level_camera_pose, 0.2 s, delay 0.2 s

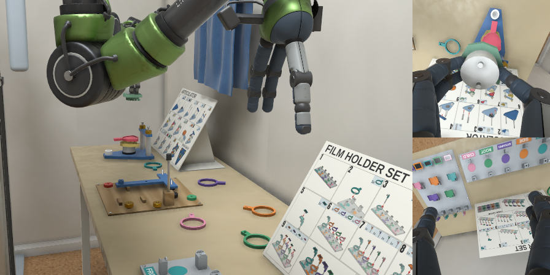R 97 88 573, -1 100 0, -22 -1 98, 126, tips 0 -75 146, 12 74 147, -12 74 147. L -288 198 1767, 0 100 -4, -39 4 92, 44, tips 0 30 145, 12 -31 147, -12 -30 146. Base. Camera 481, 1 22 98, 100 -3 0
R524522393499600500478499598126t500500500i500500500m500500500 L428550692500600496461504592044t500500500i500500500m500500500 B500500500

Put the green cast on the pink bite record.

L423549698501600497465503593029t500479493i500519495m500518495
